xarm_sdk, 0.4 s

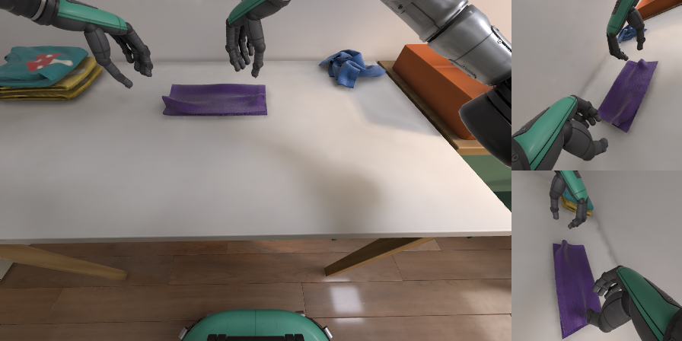R 670 19 896, 0 -1 -100, 67 74 -1, 33, tips 15 23 124, 21 70 125, 4 71 125, -13 71 122, -27 73 109. L 639 254 893, 6 -5 -100, -85 52 -8, 32, tips 15 -23 125, 21 -70 125, 4 -71 125, -12 -71 122, -28 -72 109. Base. Head 0 32. Camera 246 0 1085, 59 0 -81, 0 -100 0
right.set_servo_cartesian([669.9, 19.3, 895.7, -179.6, 0.1, 137.6])
right.set_gripper_position(289)
right.move_thumb(15.0, 22.9, 123.9)
right.move_index(21.0, 70.3, 125.5)
right.move_middle(4.3, 70.7, 125.2)
right.move_ring(-12.5, 70.7, 121.7)
right.move_little(-27.4, 73.1, 108.8)
left.set_servo_cartesian([639.2, 254.0, 893.2, -175.6, -0.5, -121.7])
left.set_gripper_position(285)
left.move_thumb(15.1, -23.4, 124.6)
left.move_index(21.0, -70.3, 124.9)
left.move_middle(4.2, -70.7, 125.3)
left.move_ring(-12.4, -70.9, 121.7)
left.move_little(-28.0, -72.3, 108.9)
base.move(0.0, 0.0, 0.0)
head.move(-0.1, 32.0)

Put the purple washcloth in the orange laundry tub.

right.set_servo_cartesian([669.8, 19.3, 895.5, -179.6, 0.1, 137.6])
right.move_thumb(14.8, 22.6, 124.2)
right.move_index(21.1, 70.8, 125.0)
right.move_middle(4.2, 71.5, 125.2)
right.move_ring(-12.2, 71.2, 121.8)
left.set_servo_cartesian([639.2, 254.1, 893.0, -175.6, -0.5, -121.7])
left.set_gripper_position(284)
left.move_thumb(14.9, -23.5, 124.5)
left.move_index(20.9, -71.0, 124.9)
left.move_middle(3.8, -71.2, 125.3)
left.move_ring(-12.4, -71.1, 121.8)
left.move_little(-27.9, -72.4, 108.9)
base.move(17.7, 2.9, 0.0)
